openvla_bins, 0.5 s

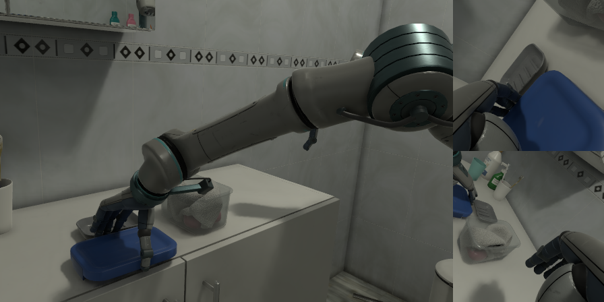R 148 -28 869, -26 93 26, -96 -28 4, 70, tips 15 5 122, 21 90 123, 4 90 123, -13 91 120, -28 91 104. L -182 178 670, -21 97 10, 64 22 -73, 93, tips 17 19 118, 21 -112 114, 4 -110 119, -12 -111 116, -28 -102 98. Camera 1167, 6 -97 -24

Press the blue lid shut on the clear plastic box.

128 128 128 128 128 128 191 128 128 128 128 128 128 128 128 128 128 128 128 128 128 128 133 85 127 122 177 143 255 127 128 127 128 128 128 128 128 128 128 126 127 128 128 128
